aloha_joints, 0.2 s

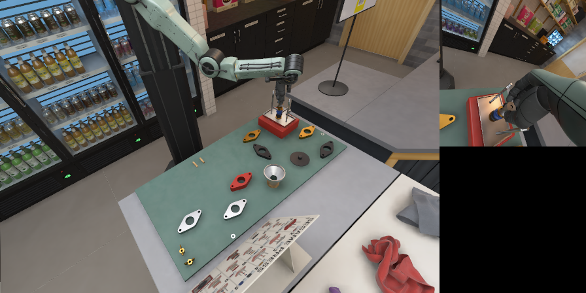R joints -54 39 60 37 -105 -98, 332 536 1036, 1 2 -100, -93 36 0, 18, tips 19 34 148, 31 72 150, 8 72 150, -13 48 78. Torso joints 829. Base. Camera 1157 55 1685, -68 12 -72, 27 96 -10
[-0.936, 0.675, 1.055, 0.652, -1.838, -1.706, 0.16, 0.019, 0.034, 0.148, 0.031, 0.072, 0.150, 0.008, 0.072, 0.150, -0.013, 0.048, 0.078, 0.829, 0.000, 0.000, 0.000]

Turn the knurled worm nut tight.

[-0.935, 0.675, 1.053, 0.652, -1.838, -1.707, 0.03, 0.020, 0.048, 0.145, 0.029, 0.065, 0.147, 0.007, 0.064, 0.147, -0.013, 0.048, 0.075, 0.829, 0.000, 0.000, 0.000]
